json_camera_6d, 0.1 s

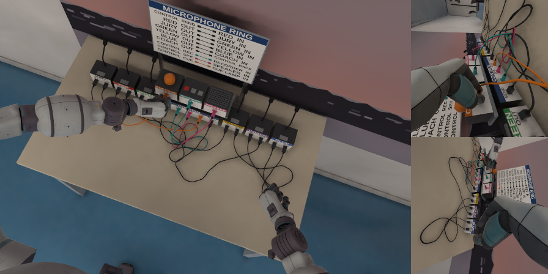R 272 210 1290, 49 -19 85, -65 -73 21, 11, tips 21 35 153, 23 80 155, 9 54 92. L -170 -160 1467, 28 -52 80, -95 -29 15, 0, tips 21 -43 153, 24 -71 155, 9 -56 78. Base. Camera 1477, 7 -34 -94
{"right": {"position": [0.272, 0.210, 1.290], "rotation": [-0.581, 0.659, 0.478, -0.652, -0.728, 0.212], "gripper": 0.011, "thumb": [0.021, 0.035, 0.153], "index": [0.023, 0.080, 0.155], "middle": [0.009, 0.054, 0.092]}, "left": {"position": [-0.170, -0.160, 1.467], "rotation": [-0.153, 0.802, 0.577, -0.947, -0.285, 0.145], "gripper": 0.000, "thumb": [0.021, -0.043, 0.153], "index": [0.024, -0.071, 0.155], "middle": [0.009, -0.056, 0.078]}, "base": [0.000, 0.000, 0.000]}

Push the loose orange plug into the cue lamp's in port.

{"right": {"position": [0.272, 0.210, 1.289], "rotation": [-0.580, 0.659, 0.479, -0.652, -0.728, 0.211], "gripper": 0.011, "thumb": [0.021, 0.036, 0.153], "index": [0.023, 0.080, 0.155], "middle": [0.009, 0.054, 0.092]}, "left": {"position": [-0.171, -0.159, 1.466], "rotation": [-0.154, 0.802, 0.577, -0.947, -0.286, 0.145], "gripper": 0.000, "thumb": [0.021, -0.043, 0.153], "index": [0.024, -0.072, 0.155], "middle": [0.009, -0.056, 0.078]}, "base": [0.000, 0.000, 0.000]}
